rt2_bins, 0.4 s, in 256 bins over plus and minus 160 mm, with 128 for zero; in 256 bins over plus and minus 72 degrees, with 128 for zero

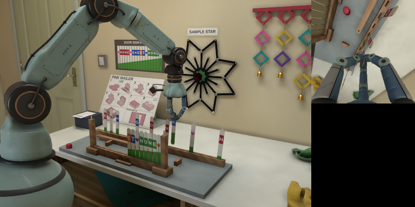R 512 -134 185, 0 0 -100, 99 13 0, 0, tips 0 -8 146, 6 5 145, -5 4 145. Base. Camera -364 -849 522, 71 66 -24, 68 -73 -2

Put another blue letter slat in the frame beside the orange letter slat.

0 72 165 138 126 128 128 223 128 128 128 129 128 129 128 128 128 128 128 128
